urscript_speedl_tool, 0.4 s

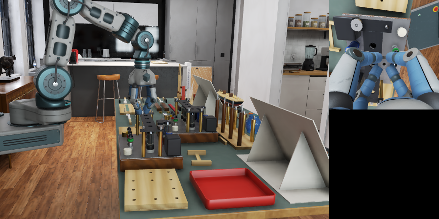R -82 245 1142, 1 100 0, -85 1 52, 16, tips 0 -18 156, 18 0 158, 0 18 157, -18 0 158. Base. Camera 470, 0 21 98, 100 -2 0

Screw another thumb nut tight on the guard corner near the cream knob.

speedl(in_tool([0.099, -0.081, 0.035, -0.01, -0.01, -0.59]), a=5)
rq_move(253)
set_thumb([0.000, 0.000, 0.000])
set_index([-0.001, -0.003, -0.004])
set_middle([0.000, 0.000, -0.003])
set_ring([-0.002, -0.003, -0.001])
set_base([0.000, 0.000, 0.000])
